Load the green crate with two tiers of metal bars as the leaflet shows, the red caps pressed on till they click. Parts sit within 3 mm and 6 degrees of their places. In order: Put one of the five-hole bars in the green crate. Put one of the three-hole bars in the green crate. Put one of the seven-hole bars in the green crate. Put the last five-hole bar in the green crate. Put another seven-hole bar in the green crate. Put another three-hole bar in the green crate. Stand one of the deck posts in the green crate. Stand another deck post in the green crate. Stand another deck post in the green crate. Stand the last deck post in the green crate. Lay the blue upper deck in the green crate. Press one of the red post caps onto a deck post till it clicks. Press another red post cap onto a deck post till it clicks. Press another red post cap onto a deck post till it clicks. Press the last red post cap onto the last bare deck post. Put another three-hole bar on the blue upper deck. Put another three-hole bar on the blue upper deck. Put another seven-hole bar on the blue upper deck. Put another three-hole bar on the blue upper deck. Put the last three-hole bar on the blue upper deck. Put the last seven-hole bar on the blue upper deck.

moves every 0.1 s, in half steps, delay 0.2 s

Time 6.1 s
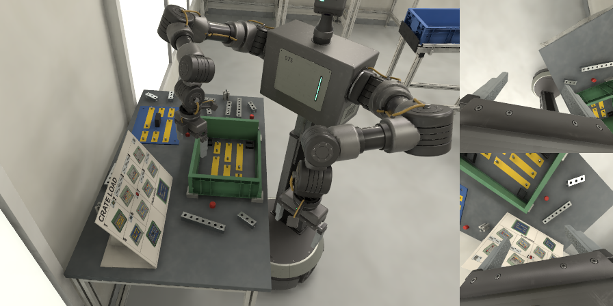C543 R476695459500600500571500430110e459613514 L554694375500600500429500570110e610610385

B540500500
B530500499
B520500500
B508500500
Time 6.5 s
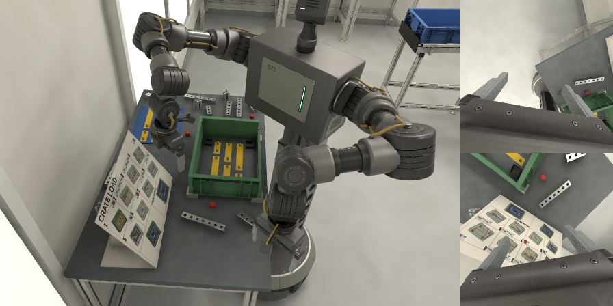C543 R461695444500600500571500429110e446613502 L539694360500600500429500570110e597610372

B501500496
B499500489
B500500480
B500500472
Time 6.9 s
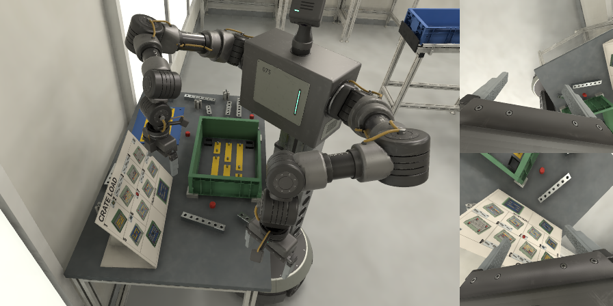C543 R459695443500600500570500429110e445613502 L536694359500600500430500571110e594610370

L492502499 B500500464
B500500457
L498498504 B500500451
R502498505 B499500444
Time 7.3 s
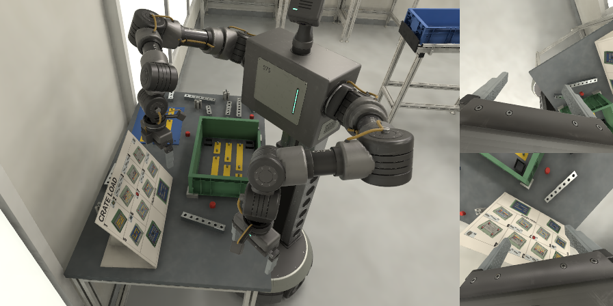C543 R454695452500600500565500424110e444613511 L525694362500600500435500576110e584610370

L500498504 B499500439
B500500433
B501500428
R497500501 L496500500 B500500424
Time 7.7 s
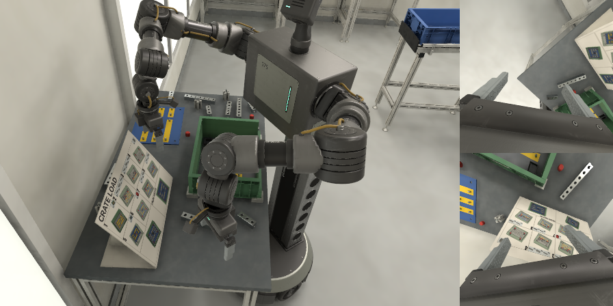C543 R446695474500600500552500414110e445613533 L501694374500600500448500586110e560610371

R498500504 B500500421
B500500418
B500500418
B500500417
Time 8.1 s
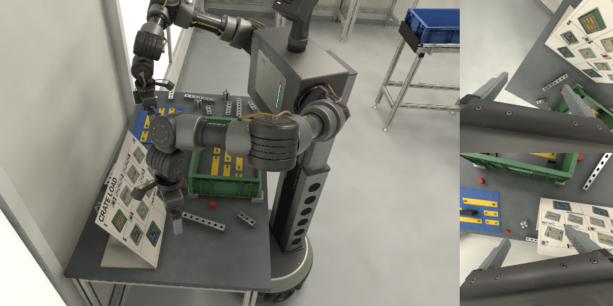C543 R439695505500600500531500405110e452613563 L470694395500600500469500595110e527610379

B500500417
B500500418
B500500418
B500500421
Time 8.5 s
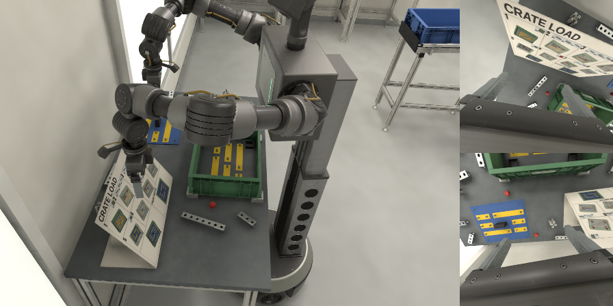C543 R442695544500600500503500400110e473613599 L440694430500600500497500600110e488610401

B500500423
B500500428
B500500433
B500500439
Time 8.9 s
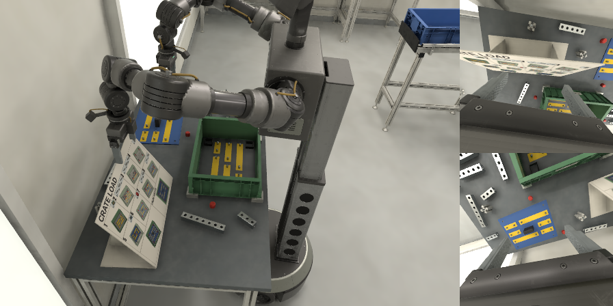C543 R452695575500600500480500402110e495613621 L424694464500600500520500598110e464610425

L502500496 B500500444
B500500451
R499500497 B500500458
L501500498 B500500464
